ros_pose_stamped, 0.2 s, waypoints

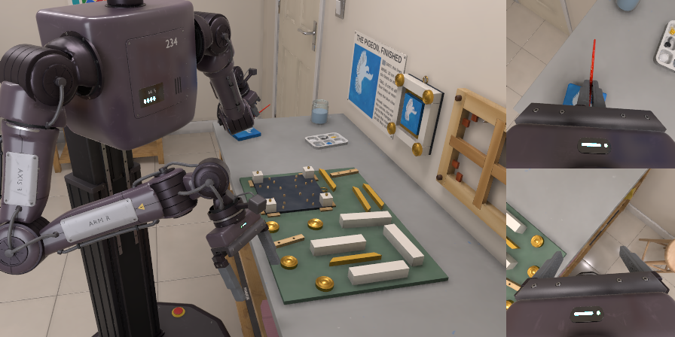R 441 -95 145, 50 0 -87, 0 -100 0, 110. L -125 748 83, 14 54 -83, 97 -25 0, 4. Base. Camera 792 -640 725, -49 73 -47, 83 56 1
right_pose: {position: {x: 0.4407, y: -0.0947, z: 0.1446}, orientation: {x: -0.967, y: 0.002, z: -0.256, w: 0.000}}
right_gripper: {position: 0.1100}
left_pose: {position: {x: -0.1249, y: 0.7484, z: 0.0831}, orientation: {x: -0.757, y: -0.585, z: -0.229, w: 0.178}}
left_gripper: {position: 0.0044}
base: {forward: 0.0000, left: 0.0000, turn_left: 0.000}

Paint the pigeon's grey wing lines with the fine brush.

right_pose: {position: {x: 0.4405, y: -0.0947, z: 0.1448}, orientation: {x: -0.967, y: 0.002, z: -0.256, w: 0.000}}
left_pose: {position: {x: -0.1245, y: 0.7603, z: 0.0794}, orientation: {x: -0.757, y: -0.585, z: -0.229, w: 0.179}}
left_gripper: {position: 0.0067}
base: {forward: -0.0001, left: -0.0001, turn_left: 0.000}
